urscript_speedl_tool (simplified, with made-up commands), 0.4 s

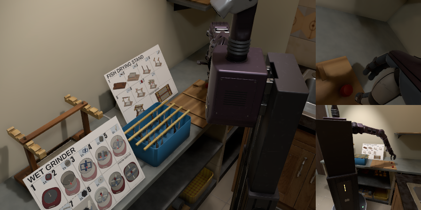R 304 990 1607, 0 100 0, 18 0 98, 33, tips 13 16 105, 20 63 106, 5 62 106, -8 34 55, -18 33 50. Base. Camera 1079, 0 60 80, 100 -1 0

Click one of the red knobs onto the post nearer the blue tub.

speedl(in_tool([0.000, 0.001, 0.016, 0.00, 0.00, 0.00]), a=5)
rq_move(149)
set_thumb([0.000, 0.000, 0.000])
set_index([0.000, 0.000, 0.000])
set_middle([0.000, 0.000, 0.000])
set_ring([0.000, 0.000, 0.000])
set_little([0.000, 0.000, 0.000])
set_base([0.000, 0.000, 0.000])
